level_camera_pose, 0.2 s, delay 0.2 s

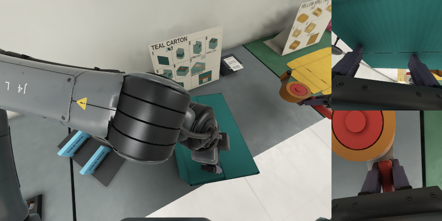R 765 511 303, -7 91 40, 87 -13 47, 26. L 147 348 40, 54 84 -11, 19 0 98, 94. Base. Head 0 64. Camera 599, 0 90 44, 100 0 0
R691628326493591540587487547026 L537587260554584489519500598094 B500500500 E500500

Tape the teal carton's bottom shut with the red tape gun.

R691627326492591540588487546000 L529588269554584493512500599094 B475490461
